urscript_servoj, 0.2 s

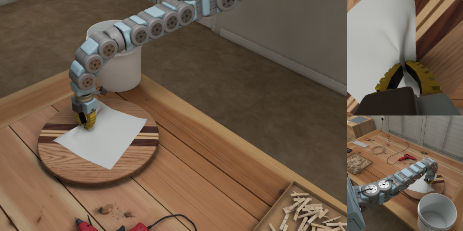R joints 94 27 -9 1 -1 -26 -20, 242 -713 42, 5 -8 -100, -83 -56 0, 4. Torso joints 292. Base. Camera 1261 -826 979, -68 32 -66, 40 92 4
servoj([1.6425, 0.4693, -0.1604, 0.0133, -0.0187, -0.4609, -0.3454])
rq_move(245)
set_torso([0.292])
set_base([0.000, 0.000, 0.0000])

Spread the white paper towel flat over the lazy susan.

servoj([1.6436, 0.4687, -0.1620, 0.0135, -0.0199, -0.4606, -0.3432])
rq_move(209)
set_base([0.000, 0.000, -0.0001])
